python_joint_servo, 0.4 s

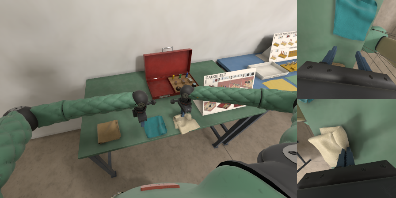R joints 46 66 -77 113 -111 78 138, 566 -387 39, -15 0 -99, 99 0 -15, 3. L joints 62 23 -91 115 61 -90 4, 545 -80 117, 0 0 -100, -100 -3 0, 59. Torso joints 889. Base. Head -14 49. Camera 140 -24 795, 63 -16 -76, -25 -97 0
right.servo_j([0.800, 1.150, -1.336, 1.981, -1.944, 1.358, 2.413])
right.gripper.move(0.003)
left.servo_j([1.086, 0.408, -1.595, 2.013, 1.063, -1.569, 0.075])
left.gripper.move(0.059)
torso.move(0.889)
base.move(0.000, 0.000, 0.000)
head.move(-0.249, 0.849)

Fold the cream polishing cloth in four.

right.servo_j([0.831, 1.106, -1.349, 1.902, -1.879, 1.409, 2.368])
right.gripper.move(0.002)
left.servo_j([1.086, 0.408, -1.595, 2.014, 1.062, -1.569, 0.076])
